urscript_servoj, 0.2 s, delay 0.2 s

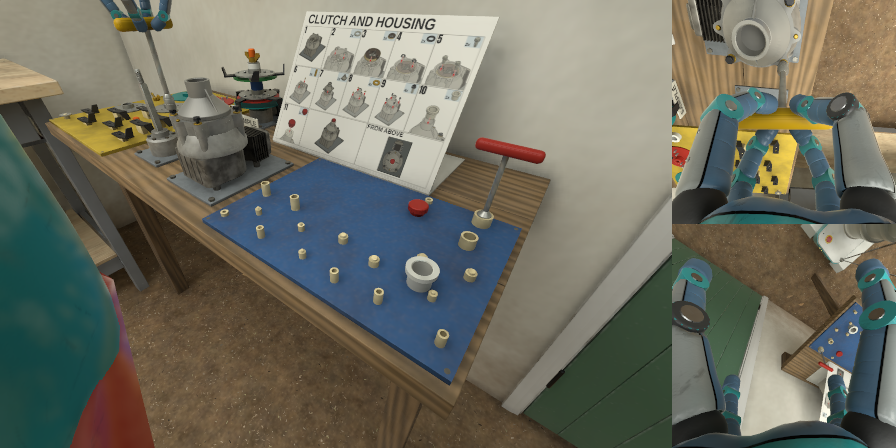R joints 121 70 -78 96 127 -109 -32, 383 -249 1301, 0 0 -100, 0 100 0, 126, tips 0 -73 123, 72 0 123, 0 72 123, -72 0 123. L joints 75 120 -86 98 -72 80 -128, 284 640 1061, 0 2 -100, -51 -86 -1, 18, tips 0 15 122, 16 0 122, 0 -16 122, -16 0 122. Torso joints 482. Base. Head 47 37. Camera 135 64 1089, 54 58 -61, 73 -68 0
servoj([2.1172, 1.2248, -1.3527, 1.6690, 2.2093, -1.9057, -0.5643]) # right
rq_move(0) # right
set_thumb([0.000, -0.073, 0.123]) # right
set_index([0.072, 0.000, 0.123]) # right
set_middle([0.000, 0.072, 0.123]) # right
set_ring([-0.072, 0.000, 0.123]) # right
servoj([1.3109, 2.0946, -1.5094, 1.7170, -1.2525, 1.3921, -2.2320]) # left
rq_move(218) # left
set_thumb([0.000, 0.015, 0.122]) # left
set_index([0.016, 0.000, 0.122]) # left
set_middle([0.000, -0.016, 0.122]) # left
set_ring([-0.016, 0.000, 0.122]) # left
set_torso([0.482])
set_base([0.000, 0.000, 0.0000])
set_head([0.8233, 0.6530])

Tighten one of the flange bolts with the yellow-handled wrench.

servoj([1.3076, 2.0912, -1.5073, 1.7096, -1.2469, 1.3969, -1.3225]) # left
rq_move(247) # left
set_thumb([0.000, -0.002, 0.112]) # left
set_index([-0.008, 0.005, 0.107]) # left
set_middle([-0.001, 0.006, 0.108]) # left
set_ring([0.008, 0.005, 0.107]) # left
set_head([0.8221, 0.6522])
